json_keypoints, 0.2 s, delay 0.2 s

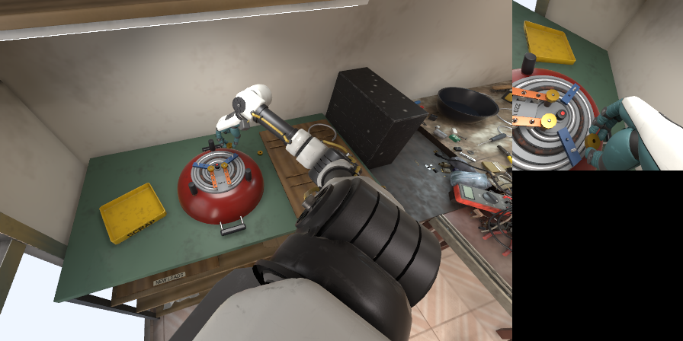R 482 -452 173, 0 0 -100, 88 47 0, 17, tips 15 30 124, 23 62 125, 6 62 125, -10 43 56, -22 42 51. Base. Head -51 51. Camera 39 -65 732, 40 -49 -78, -78 -63 0
{"arm": {"points": [482.6, -452.0, 293.5, 466.1, -460.7, 173.5, 498.7, -443.1, 173.4], "thumb": [15.2, 30.0, 124.0], "index": [23.4, 62.5, 125.2], "middle": [5.7, 61.6, 124.6], "ring": [-10.1, 43.3, 55.8], "little": [-21.7, 41.8, 51.2]}, "base": [0.0, 0.0, 0.000], "head": [-0.890, 0.888]}

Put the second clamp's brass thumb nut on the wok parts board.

{"arm": {"points": [455.5, -502.4, 292.4, 445.0, -504.2, 172.4, 466.3, -500.5, 172.5], "thumb": [16.1, 41.4, 121.0], "index": [23.0, 55.1, 123.0], "middle": [5.5, 58.6, 123.1], "ring": [-10.4, 42.7, 56.0], "little": [-21.2, 41.7, 51.1]}, "base": [-0.1, 0.0, 0.000]}
